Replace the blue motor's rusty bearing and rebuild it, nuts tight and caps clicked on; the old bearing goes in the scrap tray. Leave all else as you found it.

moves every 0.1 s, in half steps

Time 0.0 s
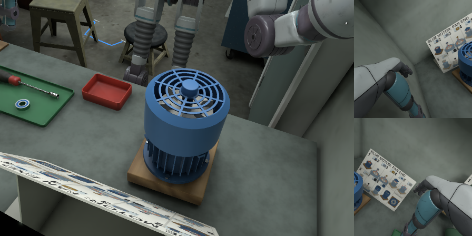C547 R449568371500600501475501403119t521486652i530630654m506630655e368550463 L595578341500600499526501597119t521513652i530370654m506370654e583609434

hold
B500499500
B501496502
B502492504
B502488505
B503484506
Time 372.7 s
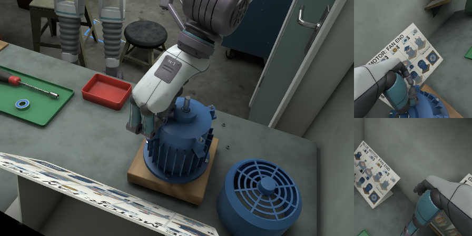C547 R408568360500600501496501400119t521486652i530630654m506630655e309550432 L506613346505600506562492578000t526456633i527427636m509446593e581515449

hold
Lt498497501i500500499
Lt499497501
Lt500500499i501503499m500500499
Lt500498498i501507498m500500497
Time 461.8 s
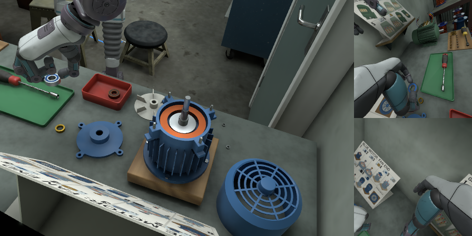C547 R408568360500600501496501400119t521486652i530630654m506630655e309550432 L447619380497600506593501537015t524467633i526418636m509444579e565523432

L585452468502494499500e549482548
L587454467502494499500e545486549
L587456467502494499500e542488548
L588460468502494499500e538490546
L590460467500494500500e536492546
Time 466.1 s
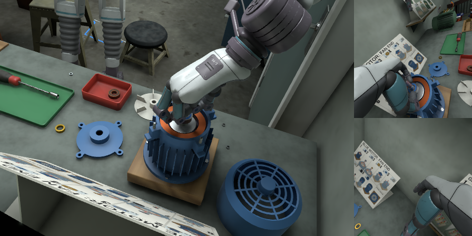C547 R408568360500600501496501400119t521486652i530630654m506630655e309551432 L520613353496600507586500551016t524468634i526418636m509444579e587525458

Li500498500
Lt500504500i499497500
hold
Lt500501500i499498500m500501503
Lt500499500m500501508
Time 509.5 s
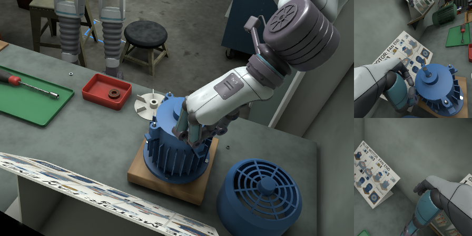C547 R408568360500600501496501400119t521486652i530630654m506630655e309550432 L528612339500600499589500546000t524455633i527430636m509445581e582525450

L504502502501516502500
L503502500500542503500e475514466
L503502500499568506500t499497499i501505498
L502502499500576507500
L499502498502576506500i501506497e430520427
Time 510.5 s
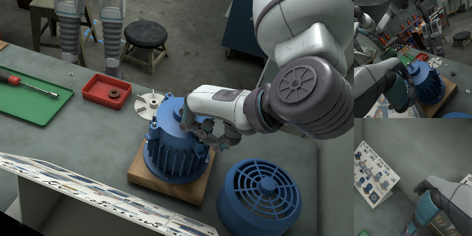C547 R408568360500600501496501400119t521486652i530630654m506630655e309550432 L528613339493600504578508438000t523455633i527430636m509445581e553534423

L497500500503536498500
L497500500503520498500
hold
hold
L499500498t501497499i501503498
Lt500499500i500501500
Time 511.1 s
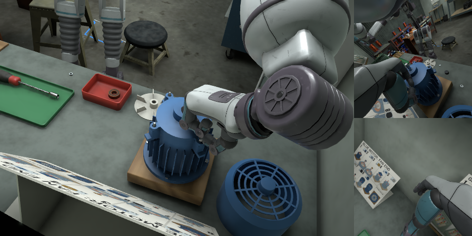C547 R408568360500600501496501400119t521486652i530630654m506630655e309550432 L528613339494600506570509429000t524455633i527430636m509445581e546534419

Lt500501500i500499500
hold
Lt500502500i500498500
Lt500502500
Lt500503500i499496500m500501504
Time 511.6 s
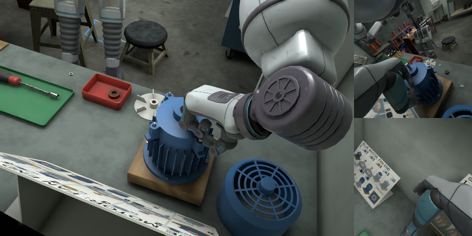C547 R408568360500600501496501400119t521486652i530630654m506630655e309550432 L528613339494600506570508429000t523457634i527428636m509445581e546534419

Lt500501500m500500507
Lm500501509
Lt501500500m500500506
hold
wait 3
Li500500499
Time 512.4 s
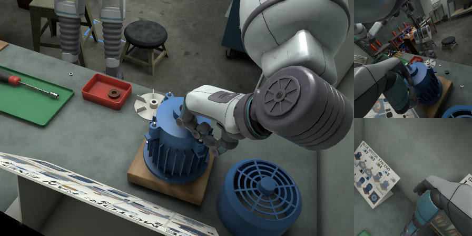C547 R408568360500600501496501400119t521486652i530630654m506630655e309550432 L528613339494600506570509429002t524458634i527426636m509446591e546535419

L500496500498494501500
L500492500497482500500
L503492500498448497500m500500501e565484542
L504494502498416497500m500500502e601480572
L508496504498396497500i500500501
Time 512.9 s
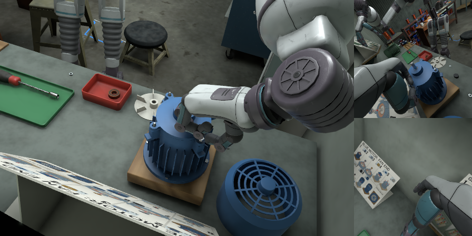C547 R408568360500600501496501400119t521486652i530630654m506630655e309550432 L528611338496600503591505458002t524458634i527426635m509446591e559531427

L506498505496390495500e618478609
L502496503496398495500e597470600
L500496503498408497500
L498502501499416496500
L500500500499428496500e538466549
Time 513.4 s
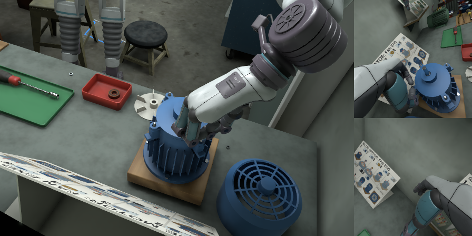C547 R408568360500600501496501400119t521486652i530630654m506630655e309550432 L529611339501600502589498546002t524458634i527426636m509446592e581524450

L500498500499440498500
L501500502499444498500
L501500502500446497500e508458514
L501500502500446497500
L500502500502448496500
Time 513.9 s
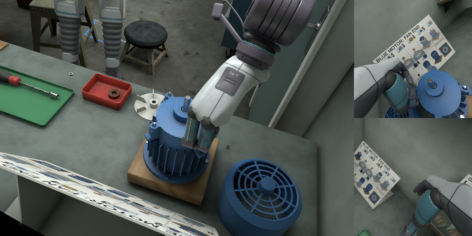C547 R408568360500600500496500400119t521486652i530630654m506630655e309550432 L529611339502600504553496585002t524458634i527426636m509446592e584514455

L501506502503450498500e500486500
L502506499502454499500e504506505
L503506500500458497500e505516506
L500502500500472497500
L501504502500488497500
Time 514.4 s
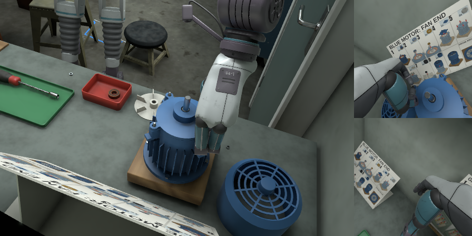C547 R408568360500600501496501400119t521486652i530630654m506630655e309550432 L529612339501600507516493598002t524458634i527426636m509446592e585514455

hold
L500498500500500500500
L500500500
hold
hold
Lt500499500i500501500
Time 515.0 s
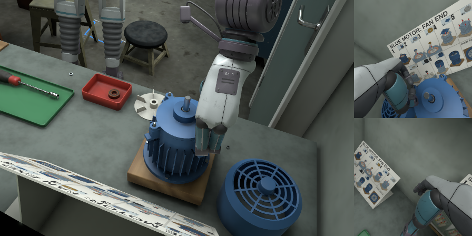C547 R408568360500600501496501400119t521486652i530630654m506630655e309550432 L529612339501600507515493599002t524458634i527426636m509446592e585514455

L497502500t500496500i501504500
L496502498t500495500i501506500
L496502498t500495500i500501500
Lt500496500
Lt500501500i500502499
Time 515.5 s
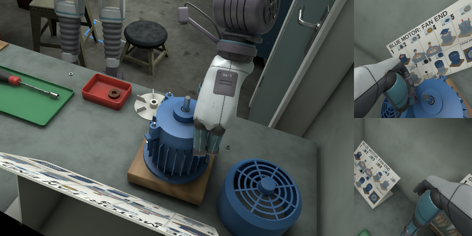C547 R408568360500600501496501400119t521486652i530630654m506630655e309550432 L528613339501600507515493599000t524453634i527428636m509446592e584514454

Lt500500498i500504498m500500499
Lt500499498i501506498m500500496
hold
L501500502m500500496
L501500502500502500500m500500496
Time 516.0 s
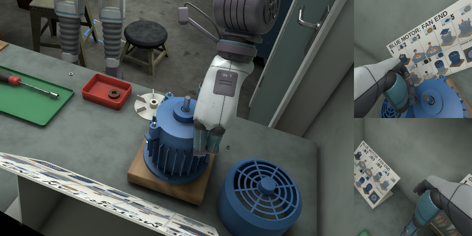C547 R408568360500600501496501400119t521486652i530630654m506630655e309550432 L528613339501600507515493599000t524454633i527429636m509446588e584514454

L501500502500506500500m500500496
L501500502500514500500m500500496
L501500502498530501500m500500496
L501500502497546502500
L501500502497552502500m500499498
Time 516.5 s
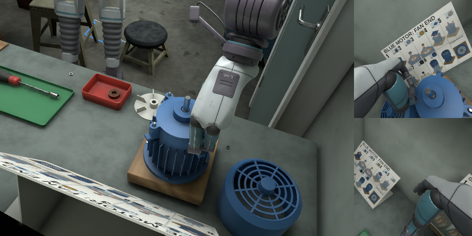C547 R408568360500600501496501400119t521486652i530630654m506630655e309550432 L528612339502600506536494593000t524454633i527429636m509446582e585516455

L501500502497554502500e505542506
L501500502497556502500m500499499e504562505
L501502502496556505500
L501502502496558505500t501497499
L503502500497564507500
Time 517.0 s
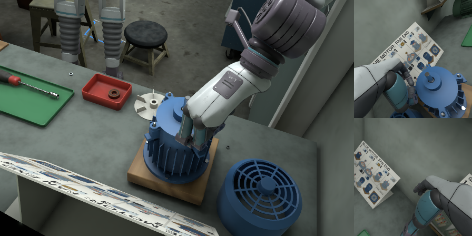C547 R408568360500600501496501400119t521486652i530630654m506630655e309550432 L528612339502600501578498563000t524454633i527429636m509445581e584527454

L503502500497570507500i501505497
L503502500497578507500e457530444
L503502500500586507500
L500502500502592506500
L500502500502594506500e405516406
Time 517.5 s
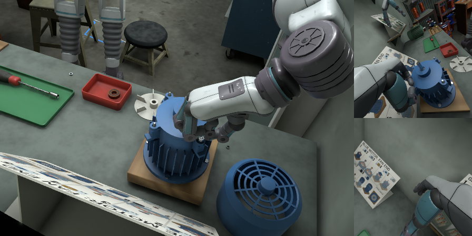C547 R408568360500600501496501400119t521486652i530630654m506630655e309550432 L529612339495600499600505492000t524453633i527428636m509445581e571536439

L500502500504590505500
L500500500504580502500e399498415
L498500501504566499500t500498499
L499498498503548498500
L500498500503528498500
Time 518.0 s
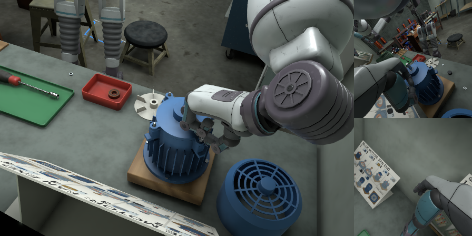C547 R408568360500600501496501400119t521486652i530630654m506630655e309550432 L528613339493600505573509432000t525455633i527429636m509445581e549537421

hold
L500498500500504497500
hold
hold
L498500497t500497499i500502499
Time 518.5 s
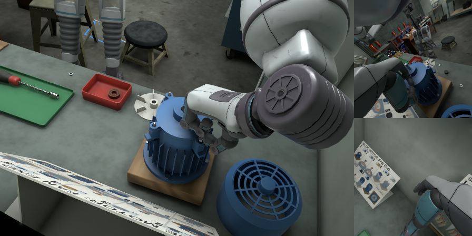C547 R408568360500600501496501400119t521486652i530630654m506630655e309550432 L528613339494600506569508428000t524455634i527430636m509445581e547537420

L498500494500498500500t500499500i500501500
L499500496500492500500t500501500i500499500
L500500497500482500500
L502496499499450498500t500502500e565490542
L503492500498416497500t500502500i500499500
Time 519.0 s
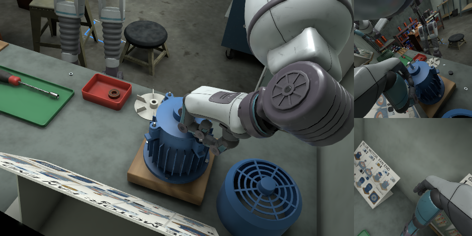C547 R408568360500600501496501400119t521486652i530630654m506630655e309550432 L527613338494600505581507442000t524455634i527429636m509445581e552536423

L506492505496396495500t500503500i500497500m500501504e626480604
L504494505496390495500t500502500m500501506e619476611
L501494504496398495500m500500507
L498500504498410497500m500500507
L497496500498418497500m500500506e557470570
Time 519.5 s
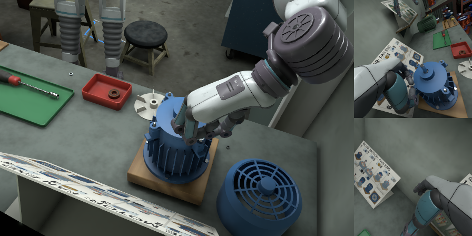C547 R408568361500600501496501400119t521486652i530630654m506630655e309551432 L529612339500600501595499531002t524458634i527426636m509445589e579531447

L500498500499428498500
L501500502499438498500
L501500502500442497500e519468526
L498498501500444497500
L498500501500446497500
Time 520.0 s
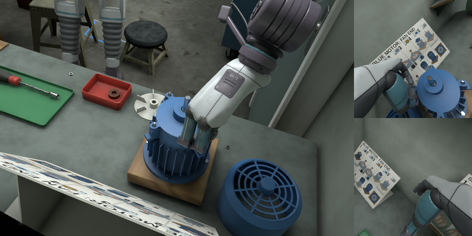C547 R408568360500600501496501400119t521486652i530630654m506630655e309551432 L529611339502600504561496579002t524458634i527426636m509446592e585522456

L498502501502446496500
L500502500502446496500m500500501
L500504500500452497500e501500502
L501506502502460499500
L501504502502474499500
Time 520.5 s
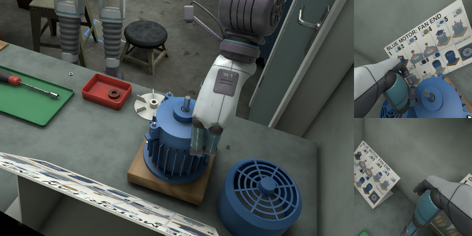C547 R408568360500600501496501400119t521486652i530630654m506630655e309551432 L528613339501600507519493598002t524458634i527426636m509446593e586520456

hold
hold
hold
hold
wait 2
Lt500497500i500504500
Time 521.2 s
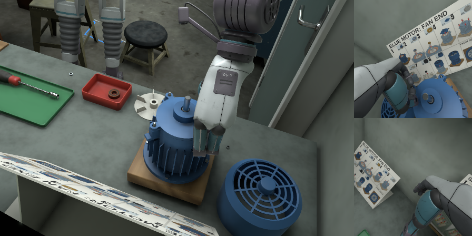C547 R408568360500600501496501400119t521486652i530630654m506630655e309551432 L529613339501600507515493599002t524458634i527426636m509446593e586520456

L499500498t500495500i500506500
Lt500495500
L500500500500502500500t500496500i500500499
L501502502500506500500t500500499
L501502502498514501500t500498498i501505497m500500499
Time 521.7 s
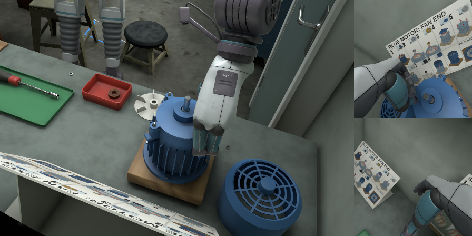C547 R408568360500600501496501400119t521486652i530630654m506630655e309551432 L528613339501600507519493598000t524453633i527428636m509446593e586520456

L500500500498532501500t500496497i501509496m500501496
L502500499497548502500t501493496i502511495
L502500499497554502500m500500496
L502500499497556502500i502510495m500500496
L502500499495558504500m500500496
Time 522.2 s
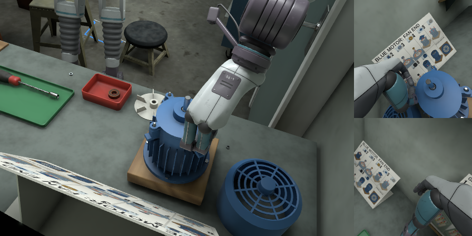C547 R408568360500600501496501400119t521486652i530630654m506630655e309551432 L528613339503600503560496580000t524454633i527430636m509446587e586523456

L502500499496558505500m500500496
L502500499498558504500
L502500499498562504500m500500496
L502500499497572507500
L502500499499578508500m500500496e452528441
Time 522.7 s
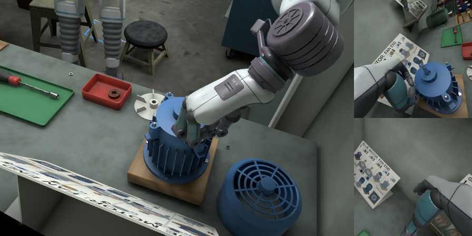C547 R408568360500600501496501400119t521486652i530630654m506630655e309551432 L528613339499600499595502531000t524454633i527429636m509446582e581532450

L500500497500586507500
L500500497502600506500
L500502497502604506500m500498499e390518392
L500502497504596505500
L499500498504580502500
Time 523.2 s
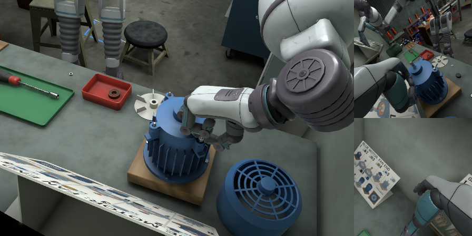C547 R408568360500600501496501400119t521486652i530630654m506630655e309550432 L528613338492600503584508447000t524454633i527429637m509444579e558537428

L499500498504558499500
L499500498503538498500
L499500498502518496500
hold
hold
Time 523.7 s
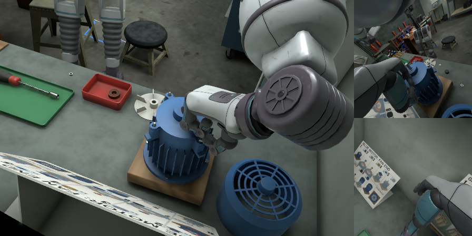C547 R408568360500600501496501400119t521486652i530630654m506630655e309550432 L528613339494600506570508429000t524454633i527429637m509444579e547538419

Lt501496498i501506497
Lt500499500i500501500
Lt500501500i500499500
hold
Lt500502500i500498500
Lt500502500
Lt500503500i500497500
